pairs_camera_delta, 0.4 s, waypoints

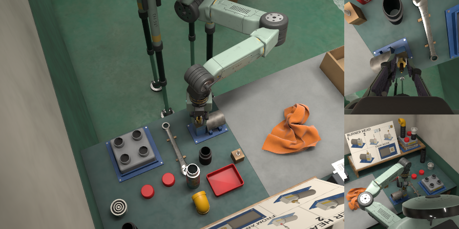R 98 14 1225, 7 49 87, -100 2 6, 26. Camera 1184, -7 -49 -87

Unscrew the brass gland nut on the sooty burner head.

position x=+0 y=+0 z=+0 rotation rx=+0.8 ry=+5.7 rz=+10.1
